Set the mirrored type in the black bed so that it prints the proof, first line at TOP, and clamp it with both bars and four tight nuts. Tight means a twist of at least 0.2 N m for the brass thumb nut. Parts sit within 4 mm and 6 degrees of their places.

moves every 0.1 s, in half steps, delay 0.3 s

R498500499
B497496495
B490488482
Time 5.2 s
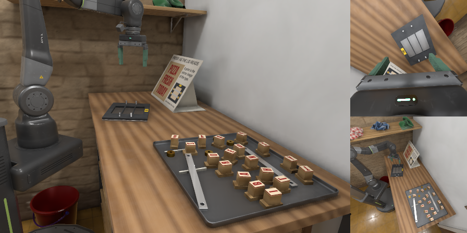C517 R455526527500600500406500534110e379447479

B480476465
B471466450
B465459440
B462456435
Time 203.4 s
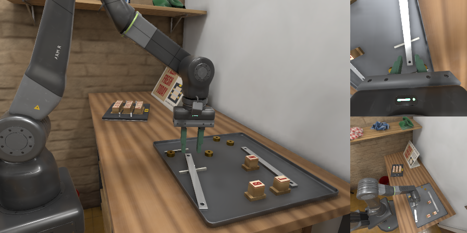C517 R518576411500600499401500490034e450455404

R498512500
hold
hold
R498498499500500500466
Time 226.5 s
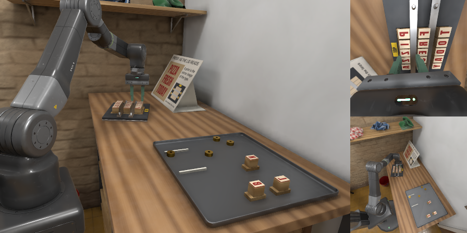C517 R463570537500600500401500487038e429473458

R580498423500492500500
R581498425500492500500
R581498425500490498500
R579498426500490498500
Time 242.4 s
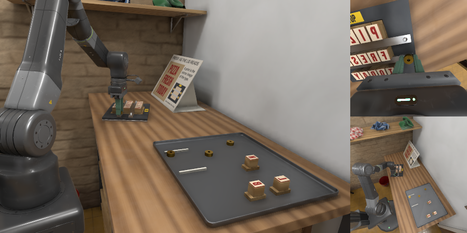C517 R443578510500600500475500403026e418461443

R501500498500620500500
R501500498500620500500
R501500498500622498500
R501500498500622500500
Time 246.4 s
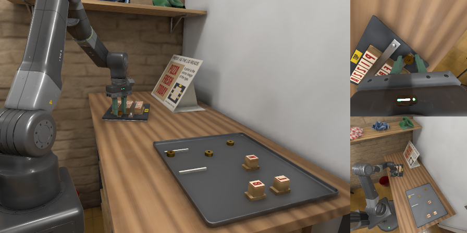C517 R443578510500600499467499406034e418461443

R501498498502378500500
R500498498500380500500
R500498498500380500500
R500500498500386500467
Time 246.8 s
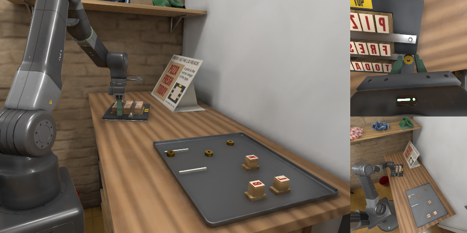C517 R443578510500600500543500410034e418461443

R500498498500426500500
R500498498500472500500
hold
hold
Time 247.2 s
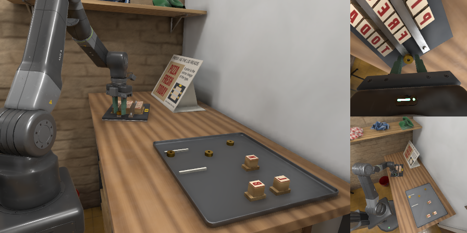C517 R443578510500600500593500464034e418461443

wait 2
R501500496500550500500
R501500498500600500500
R501500498500620500500
R501500498500622500500
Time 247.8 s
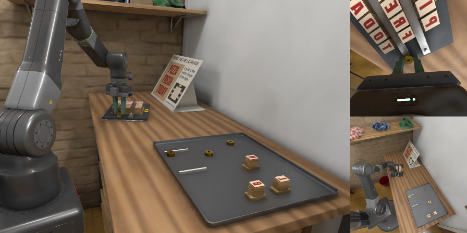C517 R443578510500600500589500454026e418461443

R501500498500622500500
R501500498500622500500
R501500498500622500500
R501500498500620500500
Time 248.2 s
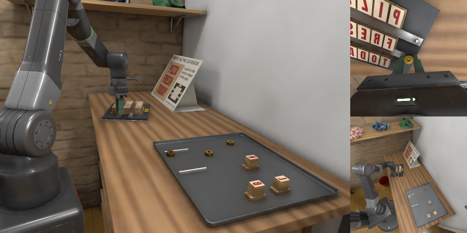C517 R443578510500600500530500405026e418461443

R501500498500620498500
R501500498500622498500
R501500498500622500500
R501500498500622500500
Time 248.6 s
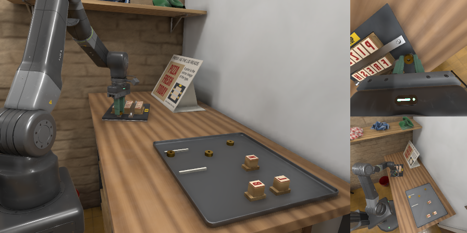C517 R443578510500600500445500417026e418461443

R501500498500622500500
R501500498500622500500
R501500498500622498500
R501500498500622498500
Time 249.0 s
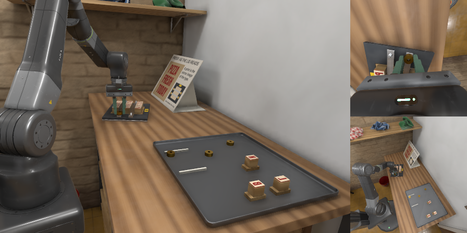C517 R443578510500600500400500492026e418461443

R501500498500622500500
R501500498500622500500
R501500498500622500500
R501500498500620500500
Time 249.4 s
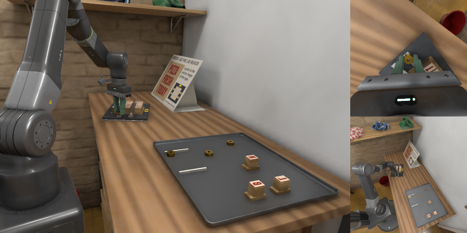C517 R443578510500600500432500573026e418461443

R501500498500620498500
R501500498500622498500
R501500498500622500500
R501500498500622500500
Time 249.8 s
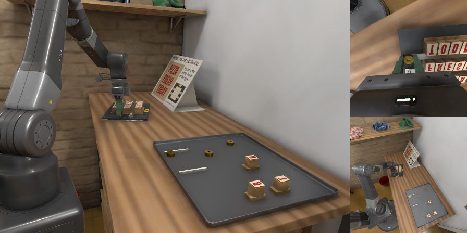C517 R443578510500600500525500597026e418461443

R501500498500622500500
R501500498500614500510
R501500498500572500508
R501500496500520500500
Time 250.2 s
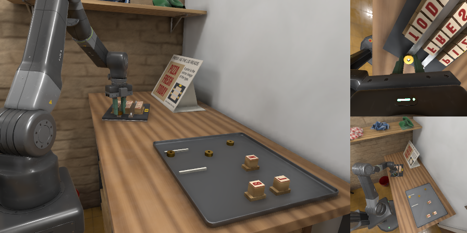C517 R443578510500600500586500550026e418461443

R501500496500456500500
R500498498500406500500
R500498500500382500500
R500498498500378500500
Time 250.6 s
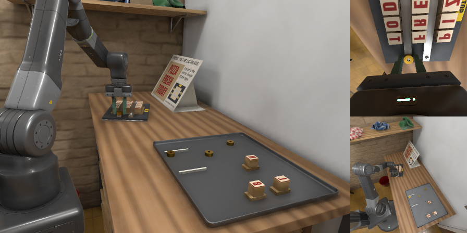C517 R443579510500600500599500515036e418461443

R500498498500378500500
R500498498500378500500
R500498498500378500500
R500498498500378500500
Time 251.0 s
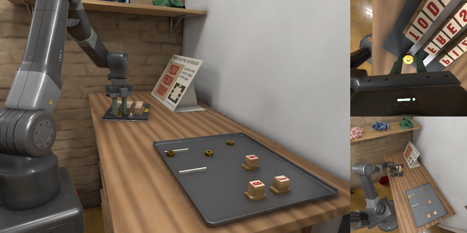C517 R443579510500600500554500584034e418461443

R500498498500378500500
R500498498500378500500
R500498498500378500500
R501498498500380500500
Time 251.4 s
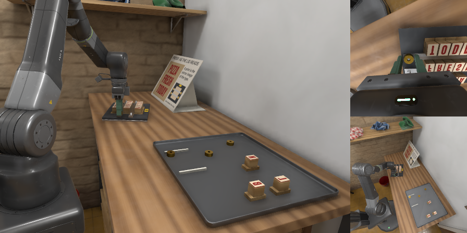C517 R443578510500600500467500595034e418461443

R501498498500380500500
R500498498498378500500
R500498498498378500500
R500500498500378500500
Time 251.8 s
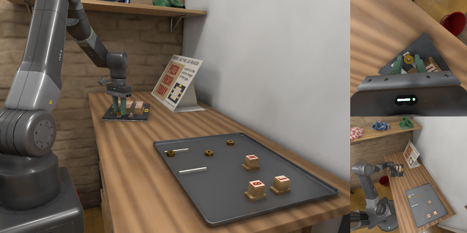C517 R443578510500600500403500523034e418461443

R499500496500378500500
R499498496500378500500
R500498498500380500500
R501498498500380500500
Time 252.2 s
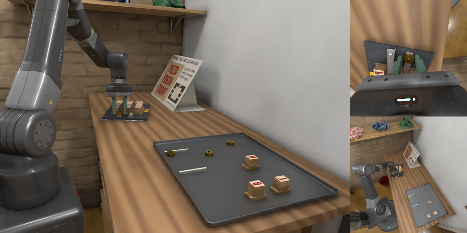C517 R443578510500600500415500447034e418461443

R501498498500378502500
R500498498500378502500
R500498498502378500500
R500498498502378500500
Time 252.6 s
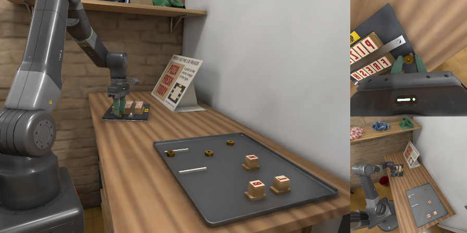C517 R443578510500600499488499401034e418461443

R500498498500378500500
R500498498500388500467
R500500498500428500500
R501498498500472500500
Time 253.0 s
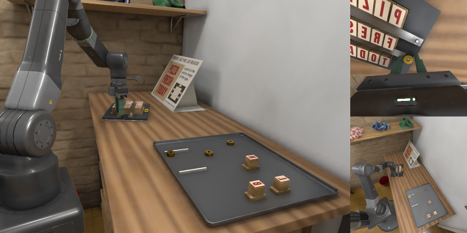C517 R443578510500600500578500438034e418461443

hold
R500498498
hold
hold
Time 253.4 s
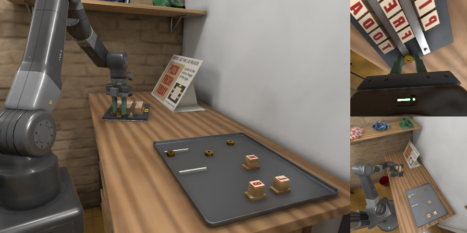C517 R443578510500600500594500466026e418461443

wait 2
R501500498500550500500
R501500498500600500500
R501500498500620500500
R501500498500620500500
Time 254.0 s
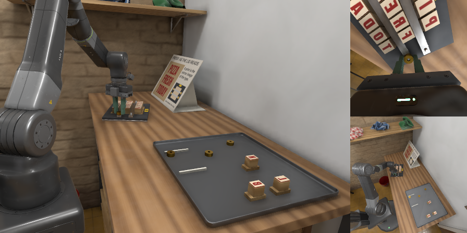C517 R443578510500600500588500453025e418461443

R501500498500620500500
R501500498500622500500
R501500498500622500500
R501500498500622498500
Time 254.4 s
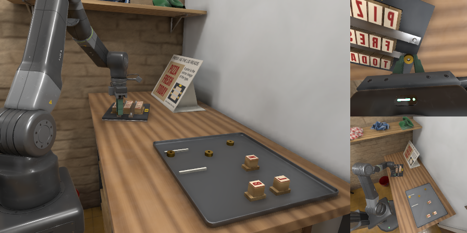C517 R443578510500600500520500402025e418461443

R501500498500622498500
R501500498500622500500
R501500498500622500500
R501500498500622500500
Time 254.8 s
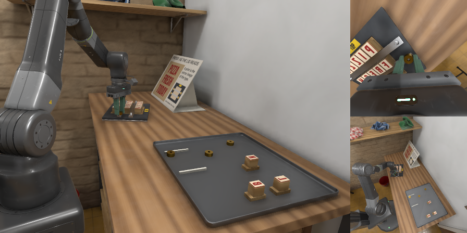C517 R443578510500600500435500424025e418461443

R501500498500622500500
R501500498500622500500
R501500498500620500500
R501500498500620500500
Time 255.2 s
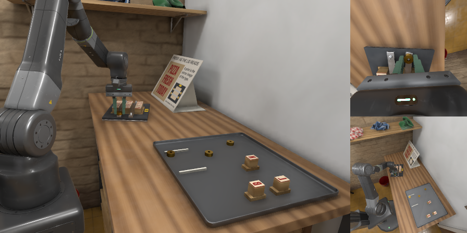C517 R443578510500600500400500503025e418461443

R501500498500622500500
R501500498500622500500
R501500498500622500500
R501500498500622500500
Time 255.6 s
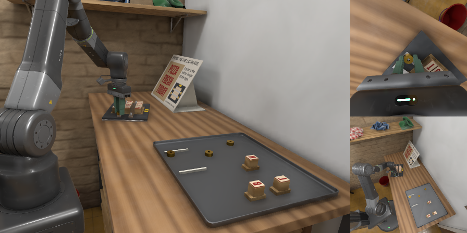C517 R443578510500600500440500580025e418461443

R501500498500622500500
R501500498500622500500
R501500498500622500500
R501500498498622500500
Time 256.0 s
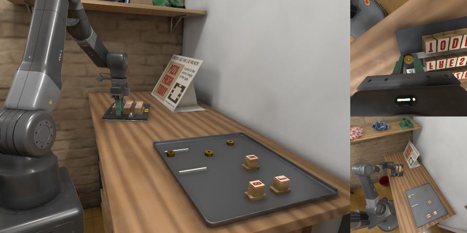C517 R443578510500600500526500597025e418461443

R501500498498620500500
R501500498500612500510
R501500498500572500508
R501500498500520500500
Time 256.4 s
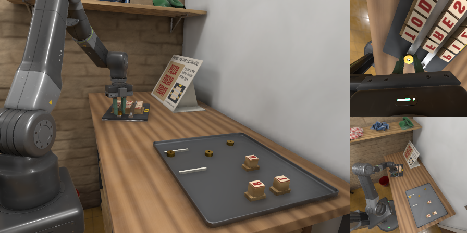C517 R443578510500600500591500540025e418461443

R501500498500456500500
R501498498500406500500
R500498498500382500500
R500498498500378500500
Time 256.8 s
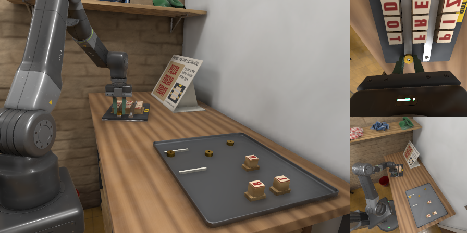C517 R443579510500600500597500523033e418461443

R500498498500378500500
R500498498500378500500
R500498498500378500500
R499498496500378500500
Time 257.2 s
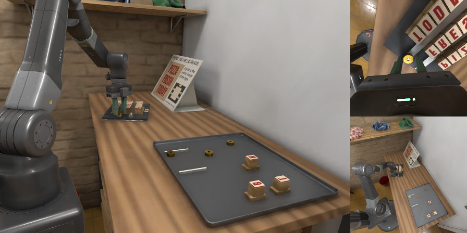C517 R443578510500600500534500594033e418461443

R500498498500378502500
R500498498500378502500
R501500498500380500500
R500500498500380500500
